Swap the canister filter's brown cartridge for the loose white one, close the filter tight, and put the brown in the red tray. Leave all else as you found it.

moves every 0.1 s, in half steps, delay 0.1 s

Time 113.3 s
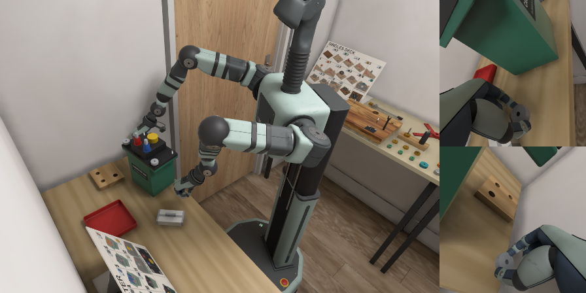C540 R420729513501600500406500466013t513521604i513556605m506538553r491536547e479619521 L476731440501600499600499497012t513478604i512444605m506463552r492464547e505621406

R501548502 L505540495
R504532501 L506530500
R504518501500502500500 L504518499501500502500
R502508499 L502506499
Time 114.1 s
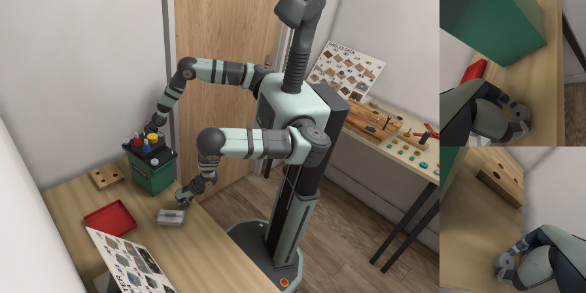C540 R420739514500600499404500472013t512521604i513555605m506538553r491536547e477630520 L477740439500600500600500495012t513478604i512444605m506463552r492464547e503630406

Rt500499500i500501500 Lt500501500i500499500
hold
Rt500499500i500501500 Lt500501500
Rt500499500i500501500 Lt500501500i500499500
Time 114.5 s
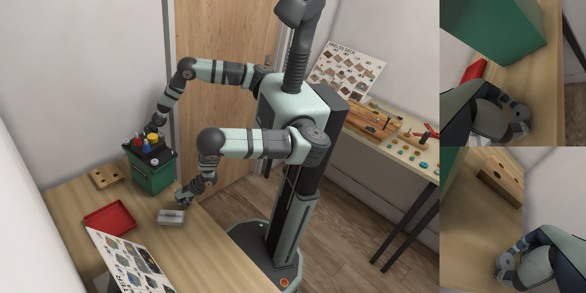C540 R420740514501600500404500472015t512520604i512557605m506538553r491536547e477631520 L477740439500600500600500495014t513480605i512443605m506463552r492464547e503630406

Rt500497500i500503500 Lt500503500i500497500
Rt500493500i500508500m500499503r500499502 Lt500507500i500492500m500501503r500501502
R502496499i500508500m500499506r500499504 Lt500508500i500492500m500501506r500501504
Rm500499506r500499504 Lt500506500m500502506r500500505
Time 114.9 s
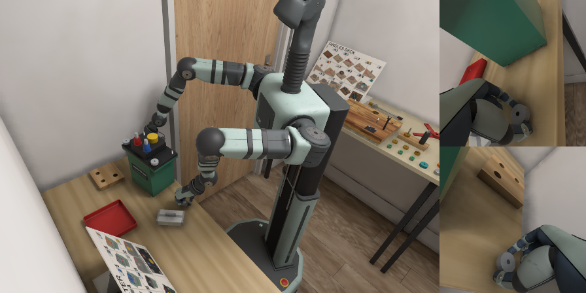C540 R420740514501600500404500472021t512515604i512562605m506537554r491535548e477631520 L477740439500600500600500495021t512484605i512438605m506463554r492465548e503630405

Ri500503500m500500505r500499505 Lm500500505r500501505
Rm500500504r500499505 Lt500501500m500499504r500501504
R502494499 L502496500m500499503r500501504
R502478499 L502482499
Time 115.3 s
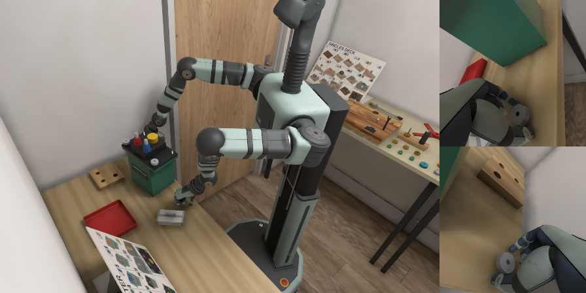C540 R420739514501600500404501472026t512512604i512566605m506536561r491534554e477631520 L477740439500600500600500495027t512488605i512434605m506464560r492466554e503630406

R502458499 L502464499m500500501
R503434488501496502500m500500501 L498440500500504500500
R502414476502492500500 L493420502500506500500m500500501
R500402467500490500500 L489406501500508500500
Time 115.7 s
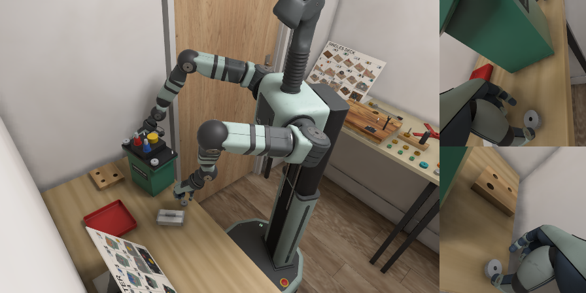C540 R420729512500600500405500470027t512512604i512566605m506536562r491534555e478623520 L476730439500600500600500493027t512488605i512434605m506463562r492466556e504623405

R501398465500490500500 L487402501500510500500
R501396465500490500500 L487400503500512500500
R499396465500490500500 L487400503500512500500e544430474
R499398465500490500500 L486400505500512500500e546438474
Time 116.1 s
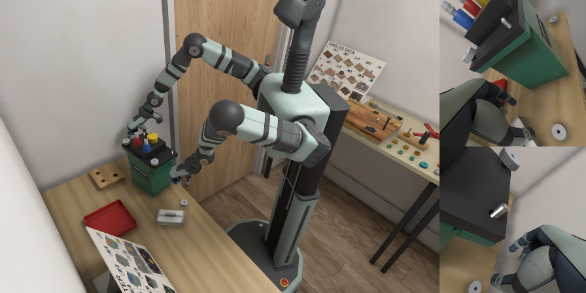C540 R419706504500600500407500463027t512512604i512566605m506536563r491534555e484605517 L473709440500600500599500485027t512488605i512434605m506463562r492466556e512605401

R501398463500490498500 L484402504500512500500e547442479
R500400459500490498500 L474408506500512500500e541454486
R498410450500490500500 L458418510500512500500e527472492
R497448429500488500500 L436448517500512500500e499500506
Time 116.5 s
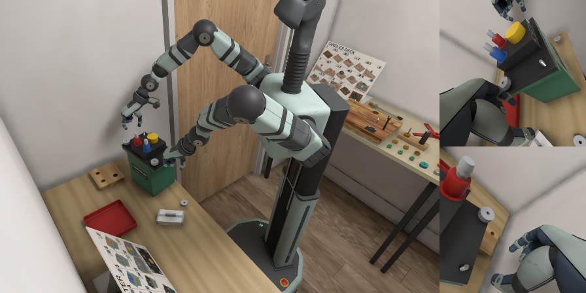C540 R419684496500600500410500456027t512512604i512566605m506536563r491534555e493592514 L467688442500600500597500476027t512488605i512434605m506463562r492466556e522592397

R496488410500488500500 L418482521500510500500
R492520416500492500500 L425508520500508500500
R495536437500494500500 L445520513500506500500
R502536468 L474526506
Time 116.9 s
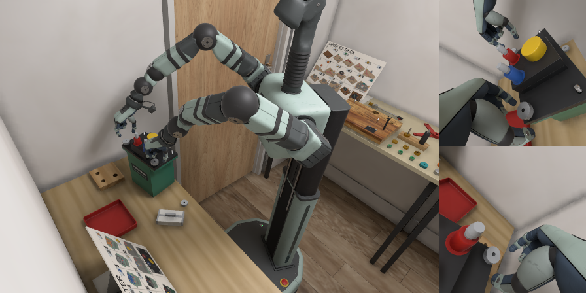C540 R417683478500600500414501449027t512512604i512566605m506536563r491534555e494593506 L451685446501600500595499469027t512488605i512434605m506463562r492466556e519594400

R507528489 L497526503
R506514500 L508516502
R506504501
hold
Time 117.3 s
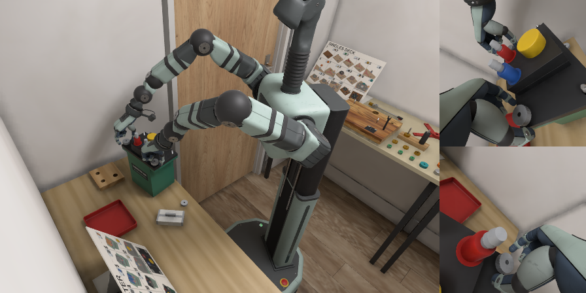C540 R417688476500600500414500448027t512512604i512566605m506536563r491534555e492597503 L450690446500600499595500469027t512488605i512434605m506463562r492466556e515598402

hold
R500500500t500502500i500498500 Lt500498500i500502500
Rt500505500i500495500 L502498500t500494500i500505500
Rt500509500i500492500 Lt500491500i500508500
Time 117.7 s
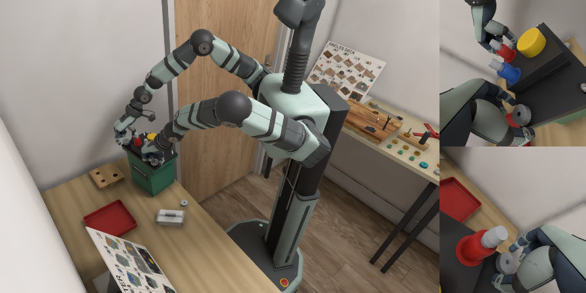C540 R417689476500600500414500448026t512513604i512565605m506536563r491534555e492597503 L449690446500600500595500469026t512488605i512435605m506463562r492466556e515598402

Rt500502500i500498500 Lt500498500i500501500
Rt501505500i501496500m500500499r500500499 Lt501495499i501505499m500500499r500500499
Rt500499500i500499500m499500500r500500501 Lt500499500i500501500m499500500r500501500
Rt500503500i500496500 Lt500496500i500504500r500501500
Rt500504500i500496500r500500501 Lt500496500r500500501
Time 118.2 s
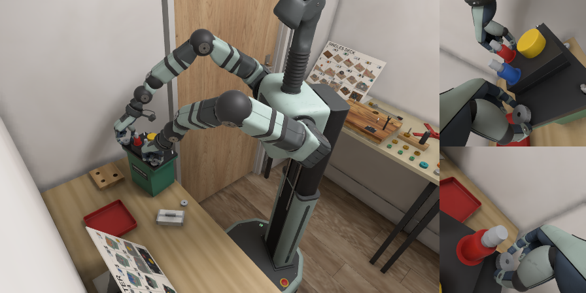C540 R417689476500600500414500448016t512519604i513559605m505536562r491534555e492597503 L449690446500600500595500469016t513481604i513441605m505463562r492466555e515598402

Lt500498500i500501500r500499500
Rt500502500i500498500 Lt500496499i500502500r500499499
Rt501505499i501494499m501500499r500500498 Lt501493498i501505499m501500497r500500497
Rt501508498i501490498m501500497 Lt500496499i500503499
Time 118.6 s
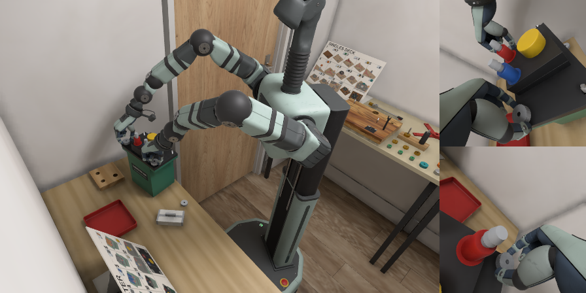C540 R417689476500600500414500448013t512521604i513558605m505536562r491534556e492597503 L449690446500600500595500469014t513480605i513442605m505464562r492466555e515598402

R502498500500494500500t501508498r500500497 L502498500500496500500t500495499i500503499r500500498
R502498499500468500500t501509498i501490497m500500497 L502498500500470500500m500500498r500500498
R504498501500442500500t501510498m500500497r500500498 L502500500500442500500m500500498
R504498501498430500500r500500498 L501500502500430500500r500499498
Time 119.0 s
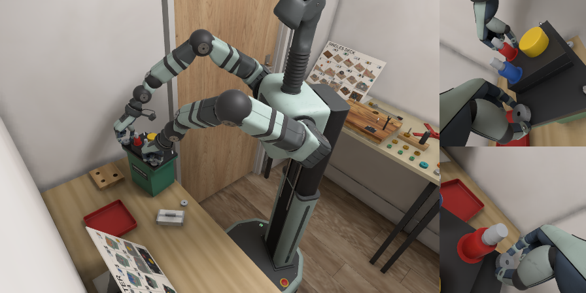C540 R417689476500600500420500440012t513522604i513556605m506536559r491534553e490598505 L449690446501600500598499478013t513479604i513443605m506464559r492466553e515598404

R502496500498432500500m500500497r500500498 L502496500500432500500i500503500
R502490500500458500500 L502492499500456502500t501494499i501504500m500500499
R502484499500486500500t499510498m500500497r500500498 L500486498t501493499i501505499m500499498r500499499
R505474497 L503476497500498500500t501492499i501506499m500500498r500499498
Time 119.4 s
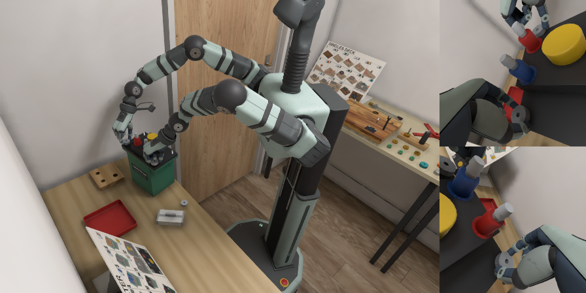C540 R417689476500600500454500411011t514523604i513556605m506536556r491534551e485606512 L449689447500600500597500523013t512479604i513443605m506464557r492465551e514598416

R505464497 L503470497t501491498m500500498
R506472500t500506498m500501499r500501498 L504474499t501490498i500506499m500500498r500499498
R503482503t500493501i499507502m500500506r500499505 L502480499t501494499i501504499
R504490516500506500500t500492502r500499505 L495486486500504500500t500497499i500503499r500501500
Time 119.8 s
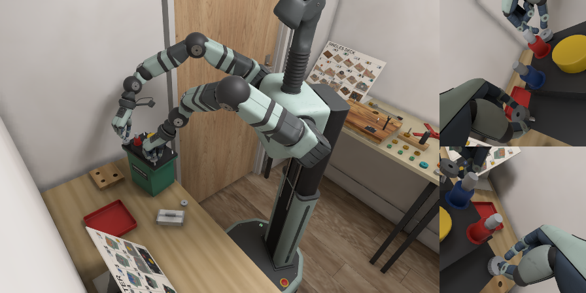C540 R417683476500600500455500411000t513531603i514547603m506536554r491534549e486603513 L450684447500600500597500524012t513478604i513443605m506463555r492464549e516596416

R506496516i499507502 L494494484m500500501r500501501
R507498506r500501503 L500498492500502500500m500500502r500501502
Rm500500502
R504498499t500499500i500501500 L504498499
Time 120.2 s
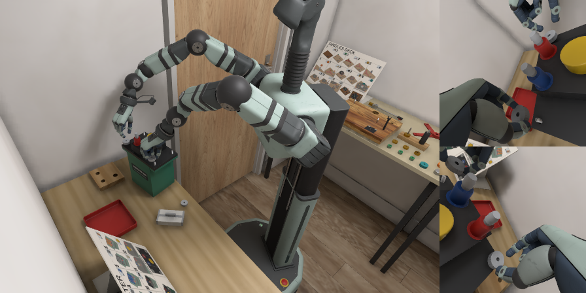C540 R418682478500600500453500412010t513524604i513555605m506536560r491533554e487601514 L448683445501600500598500522013t513478604i512443605m506463555r492465549e516595414

R502498499500504500500t500496500i500504500
R503498497500510500500t500492500i500508500m499500502
R503500495500516500500t500489500i500510500m499501501
R503500495502524500500t500492500
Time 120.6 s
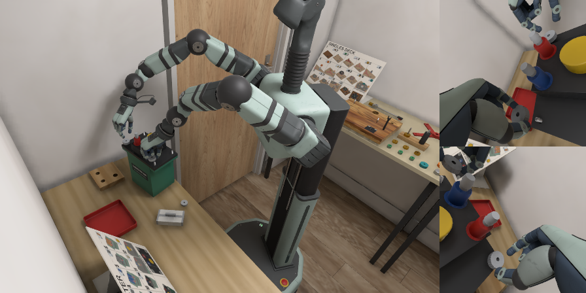C540 R418682478500600500449500414015t512520604i513559605m506536561r491534555e488601513 L448683445501600500598500522013t513478604i512443605m506463556r492465550e516595414

R502500492501528502500
R502500492500530502500
R501502494500532500500
R501500494500530500500
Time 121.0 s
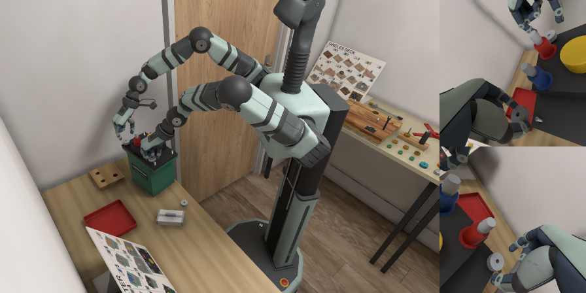C540 R417682477500600500433500426027t512513604i513566605m505537562r491534555e490597509 L448683445501600500598500522013t513478604i512443605m506463556r492465550e516595414

R503500495500522500500
R503500497502514500500
R502500499502508500500
R502498499
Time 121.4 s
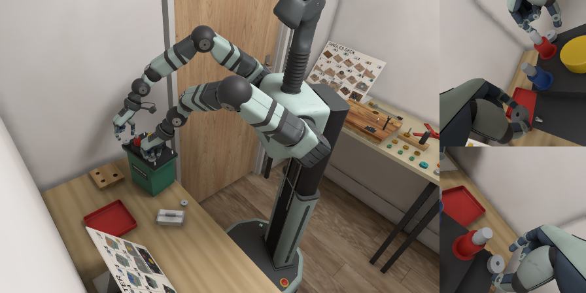C540 R417683476500600500421500438027t512512604i513566605m505537562r491534555e492595506 L448683445501600500598500522013t513478604i512443605m506463556r492465550e516595414

hold
hold
R502510499
R502524499
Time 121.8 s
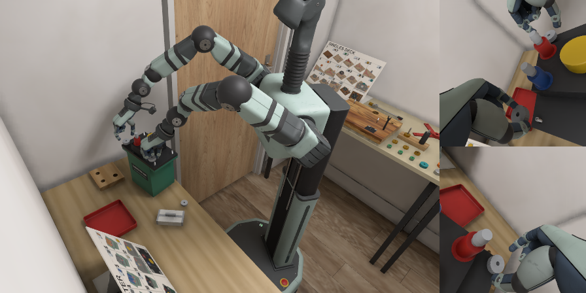C540 R417683476500600500420500440027t512512604i513566605m505537562r491534555e493595505 L448683445501600500598500522013t513478604i512443605m506463556r492465550e516595414

R502528499
R502524500
R504514501
hold
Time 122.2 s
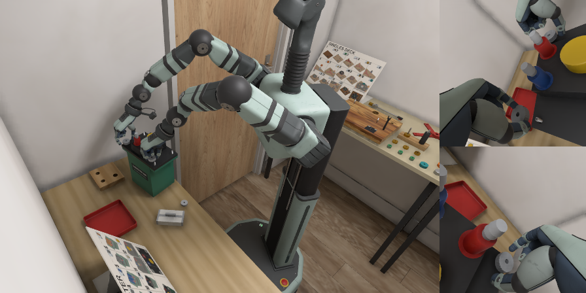C540 R417689476500600500420500439027t512512604i513566605m505537562r491534555e491598505 L448683445501600500598499522013t513478604i512443605m506463556r492465550e516595414

hold
hold
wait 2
Rt500505500i499497500
Rt500506500i499494500
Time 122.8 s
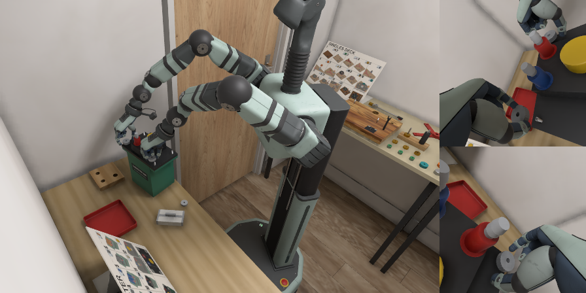C540 R417689476500600500420500439027t512512604i513566605m505537562r491534555e490598505 L448683445501600500598500522013t513478604i512443605m506463556r492465550e516595414

Rt500506500i500490500
Rt500505500i500496500
Rt500504500i500496500
Rt500504500i500501500
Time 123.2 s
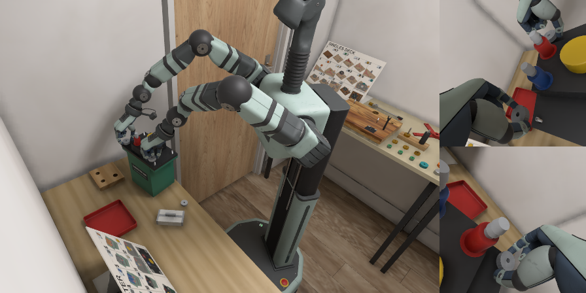C540 R417689476500600500420500439017t513519605i512560605m505537562r491534555e490598505 L448683445501600500598500522013t513478604i512443605m506463556r492465550e516595414

Rt500501500i500498500
Rt501504499i501494499m500500499r500500499
Rt501509498i502488498m501500497r500500497
Rt500507498i501490498
Rt500507498m500500497
Rt500504499i500495499m500500497r500500498
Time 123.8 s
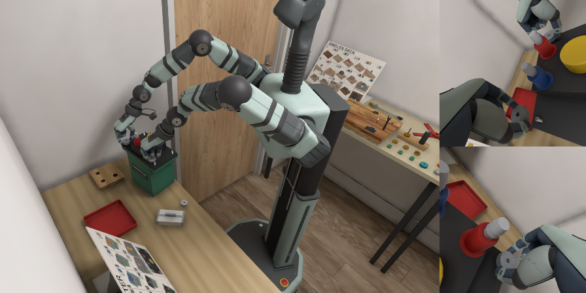C540 R417689476500600500420500439013t513522604i513558605m506537559r491534553e490598505 L448683444501600500598499522013t513478604i512443605m506463556r492465550e516595414

Rt500503499i500496499r500500498
Rm500500498
Rr500501499
Rt500503500 Lt499497499i501504499m500500501
R502498499500478500500
